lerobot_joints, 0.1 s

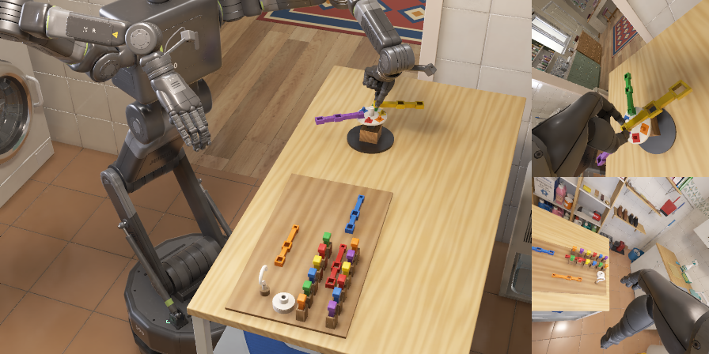R joints -13 135 30 114 106 -55 49, 433 -257 377, 0 0 -100, 100 0 0, 96, tips 15 -12 123, 21 106 124, 4 106 125, -13 107 122, -28 104 102. L joints 104 44 -120 71 104 -113 156, 438 392 154, -14 -16 -98, 74 -67 0, 3, tips 15 -33 124, 17 -58 125, 6 -45 63, -10 -41 56, -22 -41 51. Torso joints 375. Base. Camera 1574 -1040 1352, -58 51 -63, 68 73 -3
{"right_j1.pos": -13.4, "right_j2.pos": 134.8, "right_j3.pos": 30.5, "right_j4.pos": 114.2, "right_j5.pos": 106.5, "right_j6.pos": -54.5, "right_j7.pos": 49.3, "right_grip.pos": 100, "right_thumb_x.pos": 14.9, "right_thumb_y.pos": -12.0, "right_thumb_z.pos": 123.1, "right_index_x.pos": 21.1, "right_index_y.pos": 105.6, "right_index_z.pos": 124.2, "right_middle_x.pos": 3.9, "right_middle_y.pos": 106.3, "right_middle_z.pos": 125.3, "right_ring_x.pos": -12.6, "right_ring_y.pos": 106.7, "right_ring_z.pos": 121.6, "right_little_x.pos": -28.2, "right_little_y.pos": 104.4, "right_little_z.pos": 102.2, "left_j1.pos": 104.1, "left_j2.pos": 43.8, "left_j3.pos": -120.3, "left_j4.pos": 71.5, "left_j5.pos": 103.9, "left_j6.pos": -112.6, "left_j7.pos": 156.1, "left_grip.pos": 3, "left_thumb_x.pos": 15.3, "left_thumb_y.pos": -33.5, "left_thumb_z.pos": 123.6, "left_index_x.pos": 16.5, "left_index_y.pos": -58.5, "left_index_z.pos": 124.9, "left_middle_x.pos": 6.3, "left_middle_y.pos": -44.7, "left_middle_z.pos": 62.7, "left_ring_x.pos": -10.0, "left_ring_y.pos": -41.4, "left_ring_z.pos": 56.4, "left_little_x.pos": -21.6, "left_little_y.pos": -41.3, "left_little_z.pos": 51.0, "t1.pos": 374.8, "forward.pos": 0.0, "left.pos": 0.0, "turn_left.pos": 0.0}

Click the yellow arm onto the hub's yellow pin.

{"right_j1.pos": -13.4, "right_j2.pos": 134.8, "right_j3.pos": 30.5, "right_j4.pos": 114.1, "right_j5.pos": 106.5, "right_j6.pos": -54.6, "right_j7.pos": 49.2, "right_grip.pos": 100, "right_thumb_x.pos": 14.9, "right_thumb_y.pos": -12.0, "right_thumb_z.pos": 123.1, "right_index_x.pos": 21.1, "right_index_y.pos": 105.6, "right_index_z.pos": 124.2, "right_middle_x.pos": 3.9, "right_middle_y.pos": 106.3, "right_middle_z.pos": 125.3, "right_ring_x.pos": -12.6, "right_ring_y.pos": 106.7, "right_ring_z.pos": 121.6, "right_little_x.pos": -28.2, "right_little_y.pos": 104.3, "right_little_z.pos": 102.2, "left_j1.pos": 103.6, "left_j2.pos": 42.8, "left_j3.pos": -124.3, "left_j4.pos": 63.2, "left_j5.pos": 106.9, "left_j6.pos": -114.3, "left_j7.pos": 155.9, "left_grip.pos": 0, "left_thumb_x.pos": 17.1, "left_thumb_y.pos": -48.7, "left_thumb_z.pos": 118.1, "left_index_x.pos": 18.6, "left_index_y.pos": -43.7, "left_index_z.pos": 119.4, "left_middle_x.pos": 6.3, "left_middle_y.pos": -44.6, "left_middle_z.pos": 62.7, "left_ring_x.pos": -10.4, "left_ring_y.pos": -42.8, "left_ring_z.pos": 55.6, "left_little_x.pos": -21.4, "left_little_y.pos": -41.6, "left_little_z.pos": 50.6, "t1.pos": 374.6, "forward.pos": 0.0, "left.pos": 0.0, "turn_left.pos": 0.0}
